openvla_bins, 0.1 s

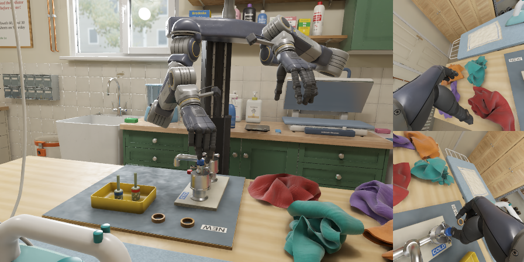R 19 69 733, -3 98 19, 46 18 -87, 12, tips 15 28 124, 16 67 125, 7 43 71, -10 40 62, -22 40 57. L 266 -95 778, -3 98 19, -28 -19 94, 96, tips 15 12 123, 21 -106 124, 4 -106 125, -13 -107 122, -28 -104 102. Base. Camera 352, 3 -98 -18

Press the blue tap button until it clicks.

128 131 129 128 128 128 31 128 128 128 128 128 128 128 128 128 128 128 128 128 127 129 128 128 128 128 128 128 255 128 128 128 128 128 128 128 128 128 128 128 128 128 128 128 128 128 128
